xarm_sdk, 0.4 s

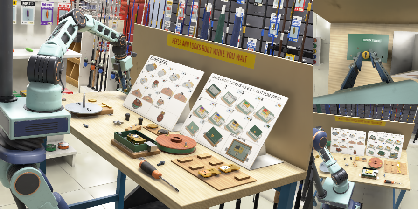R 625 445 927, 32 13 -94, 37 -93 0, 27. Base. Camera -475 -1557 1480, 53 81 -27, 85 -52 9
arm.set_servo_cartesian([625.5, 445.0, 927.0, -179.8, -20.5, 21.6])
arm.set_gripper_position(165)
base.move(0.0, 0.0, 0.0)

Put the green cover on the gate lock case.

arm.set_servo_cartesian([552.3, 453.6, 971.3, -180.0, -20.5, 21.6])
arm.set_gripper_position(95)
base.move(-0.1, 0.1, 0.0)
